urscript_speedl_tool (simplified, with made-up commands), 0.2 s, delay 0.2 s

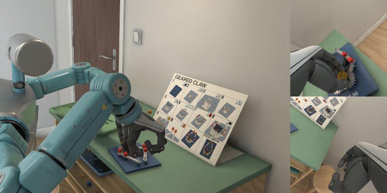R 21 367 654, 0 100 0, 90 0 44, 8, tips 18 30 107, 18 63 108, 6 43 74. L -60 517 1045, 1 100 0, -58 1 82, 16, tips 15 -30 124, 23 -61 125, 7 -60 125. Base. Camera 574, 1 30 95, 100 -5 0

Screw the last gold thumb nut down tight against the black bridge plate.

right: speedl(in_tool([0.000, 0.000, 0.000, 0.00, 0.00, 0.00]), a=5)
right: rq_move(234)
right: set_thumb([0.000, 0.000, 0.000])
right: set_index([0.000, 0.000, 0.000])
right: set_middle([0.000, 0.000, 0.000])
left: speedl(in_tool([0.002, 0.003, -0.005, 0.00, 0.01, 1.64]), a=5)
left: rq_move(253)
left: set_thumb([0.000, 0.000, 0.000])
left: set_index([0.000, 0.000, 0.000])
left: set_middle([0.000, 0.000, 0.000])
set_base([0.000, 0.000, 0.00])
